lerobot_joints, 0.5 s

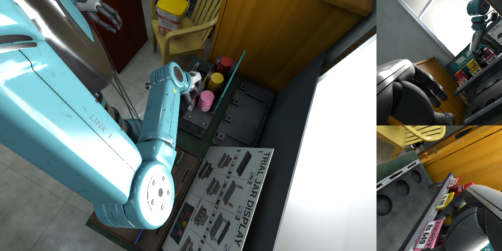R joints -2 48 -43 116 -5 -55 31, 340 -258 1028, 15 -31 -94, 90 43 0, 33, tips 15 13 124, 15 78 125, 6 44 66. L joints -26 50 -33 111 2 19 18, 246 141 1080, 42 -52 -75, -48 57 -67, 22, tips 15 -28 125, 21 -65 125, 4 -65 126. Torso joints 609. Base. Camera 85 -481 1578, 27 24 -93, 79 -61 7
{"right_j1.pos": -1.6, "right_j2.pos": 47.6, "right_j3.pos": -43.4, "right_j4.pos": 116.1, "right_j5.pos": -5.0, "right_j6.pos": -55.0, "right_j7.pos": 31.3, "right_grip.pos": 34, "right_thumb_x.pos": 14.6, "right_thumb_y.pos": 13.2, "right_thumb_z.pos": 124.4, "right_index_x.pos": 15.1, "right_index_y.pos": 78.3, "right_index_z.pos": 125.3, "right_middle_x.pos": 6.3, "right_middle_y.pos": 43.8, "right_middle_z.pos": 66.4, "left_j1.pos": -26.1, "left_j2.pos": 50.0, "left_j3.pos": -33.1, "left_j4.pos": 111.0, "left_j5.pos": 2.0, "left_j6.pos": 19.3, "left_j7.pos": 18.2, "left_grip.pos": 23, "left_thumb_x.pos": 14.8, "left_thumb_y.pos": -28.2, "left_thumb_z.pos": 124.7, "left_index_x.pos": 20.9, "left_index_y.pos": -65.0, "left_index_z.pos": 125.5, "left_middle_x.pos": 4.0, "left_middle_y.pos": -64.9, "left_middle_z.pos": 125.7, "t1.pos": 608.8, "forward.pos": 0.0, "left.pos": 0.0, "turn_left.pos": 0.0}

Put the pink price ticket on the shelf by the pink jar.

{"right_j1.pos": -1.7, "right_j2.pos": 47.7, "right_j3.pos": -43.4, "right_j4.pos": 116.0, "right_j5.pos": -5.1, "right_j6.pos": -54.7, "right_j7.pos": 31.4, "right_grip.pos": 43, "right_thumb_x.pos": 14.4, "right_thumb_y.pos": 6.7, "right_thumb_z.pos": 124.4, "right_index_x.pos": 15.2, "right_index_y.pos": 86.2, "right_index_z.pos": 125.4, "right_middle_x.pos": 6.3, "right_middle_y.pos": 43.8, "right_middle_z.pos": 66.9, "left_j1.pos": -26.1, "left_j2.pos": 50.0, "left_j3.pos": -33.1, "left_j4.pos": 111.0, "left_j5.pos": 2.0, "left_j6.pos": 19.3, "left_j7.pos": 18.2, "left_grip.pos": 23, "left_thumb_x.pos": 14.9, "left_thumb_y.pos": -28.6, "left_thumb_z.pos": 124.7, "left_index_x.pos": 20.8, "left_index_y.pos": -64.2, "left_index_z.pos": 125.5, "left_middle_x.pos": 4.1, "left_middle_y.pos": -64.9, "left_middle_z.pos": 125.7, "t1.pos": 608.8, "forward.pos": 0.0, "left.pos": 0.0, "turn_left.pos": 0.0}
